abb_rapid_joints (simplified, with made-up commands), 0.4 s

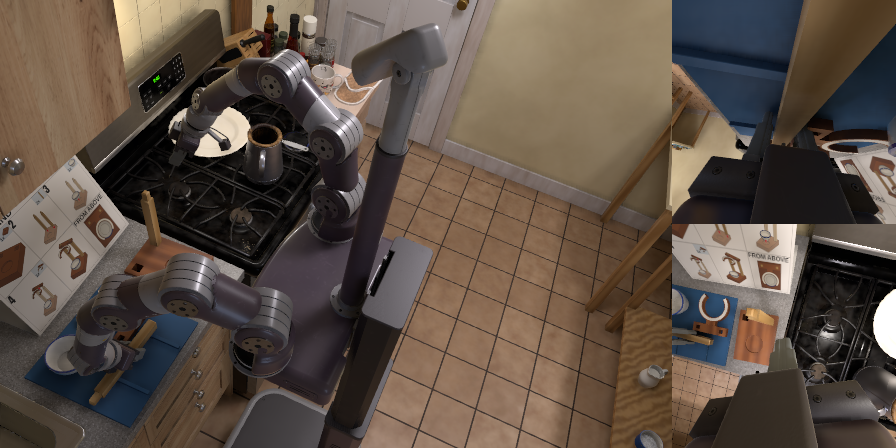R joints 9 12 35 91 32 25 -60, 525 -212 1236, 38 16 -91, 40 -91 1, 0. L joints 18 57 55 51 53 43 23, 421 182 938, 0 -57 -82, 100 -1 0, 32. Torso joints 955. Base. Camera -175 718 2355, 16 -63 -76, -91 -39 13
T_ROB_R: MoveAbsJ [9.0,12.4,34.5,90.6,31.9,24.7,-60.1], v10, fine, tool0;
T_ROB_R: g_MoveTo 0.0;
T_ROB_L: MoveAbsJ [18.4,57.3,55.0,50.8,52.7,42.7,23.4], v10, fine, tool0;
T_ROB_L: g_MoveTo 32.2;
Set_torso [955.0];
Set_base [0.0,0.0,0.0];

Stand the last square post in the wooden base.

T_ROB_R: MoveAbsJ [9.1,12.4,34.5,90.6,31.9,24.7,-60.2], v10, fine, tool0;
T_ROB_L: MoveAbsJ [18.5,54.6,55.5,52.7,52.2,43.0,23.8], v30, fine, tool0;
T_ROB_L: g_MoveTo 0.4;
Set_base [0.2,0.0,0.0];
